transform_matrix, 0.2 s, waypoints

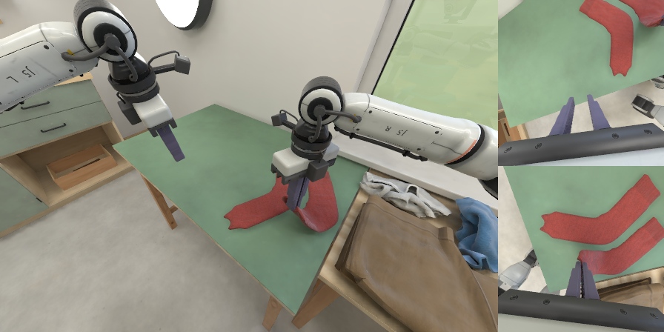R 431 -112 117, -1 0 -100, 46 -89 0, 3. L 524 189 212, 26 -2 -97, -78 -59 -20, 32. Base. Head 0 41. Camera 154 0 484, 75 0 -66, 0 -100 0
right matrix: 0.890 0.456 -0.007 0.431 0.456 -0.890 -0.001 -0.112 -0.007 -0.002 -1.000 0.117; gripper: 0.003
left matrix: 0.563 -0.785 0.260 0.524 -0.810 -0.586 -0.017 0.189 0.166 -0.201 -0.965 0.212; gripper: 0.032
base: 0.000 0.000 0.000
head: 0.001 0.720

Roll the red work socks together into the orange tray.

right matrix: 0.891 0.453 0.000 0.477 0.453 -0.891 0.000 -0.129 0.000 0.000 -1.000 0.178; gripper: 0.000
left matrix: 0.563 -0.785 0.260 0.524 -0.810 -0.586 -0.017 0.190 0.166 -0.201 -0.965 0.212
base: -0.001 0.000 0.000
